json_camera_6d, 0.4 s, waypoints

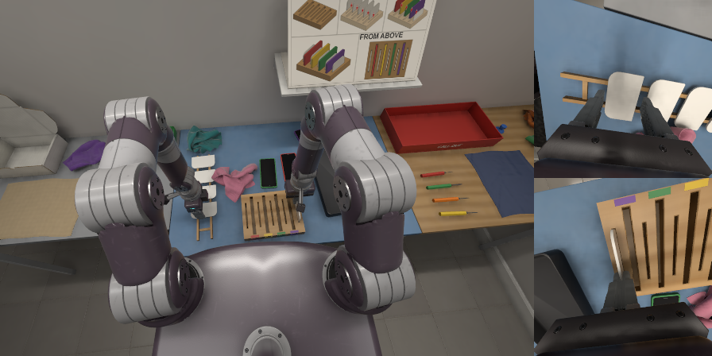R 110 81 888, 0 49 87, -99 10 -6, 3. L -251 111 891, 0 49 87, -14 -86 49, 64. Base. Head -3 60. Camera 1672, 0 -50 -87
{"right": {"position": [0.110, 0.081, 0.888], "rotation": [0.118, 0.865, -0.488, -0.993, 0.102, -0.061], "gripper": 0.003}, "left": {"position": [-0.251, 0.111, 0.891], "rotation": [-0.990, 0.123, -0.073, -0.143, -0.862, 0.486], "gripper": 0.064}, "base": [0.000, 0.000, 0.000], "head": [-0.051, 1.051]}

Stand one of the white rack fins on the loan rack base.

{"right": {"position": [0.111, 0.082, 0.888], "rotation": [0.119, 0.864, -0.489, -0.993, 0.102, -0.061], "gripper": 0.018}, "left": {"position": [-0.250, 0.113, 0.893], "rotation": [-0.990, 0.123, -0.073, -0.143, -0.862, 0.486], "gripper": 0.064}, "base": [0.000, 0.000, 0.000], "head": [-0.053, 1.048]}
